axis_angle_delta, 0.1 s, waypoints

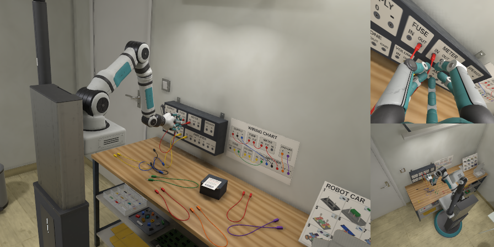R 718 121 1047, 97 0 -26, -8 -95 -29, 25, tips 0 -20 146, 19 -5 146, 11 17 146, -13 16 146, -19 -6 147. Base. Camera -544 -1134 1688, 68 65 -34, 71 -70 9

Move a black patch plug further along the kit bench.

position: -3.7 0.0 2.0; rotation: 0.01 1.00 0.01 6.6; gripper: 4.2; thumb: 0.0 -0.9 0.1; index: 0.9 -0.4 0.1; middle: 0.5 0.7 0.1; ring: -0.4 0.8 0.0; little: -0.9 -0.4 0.0
base: 0.0 0.0 0.0
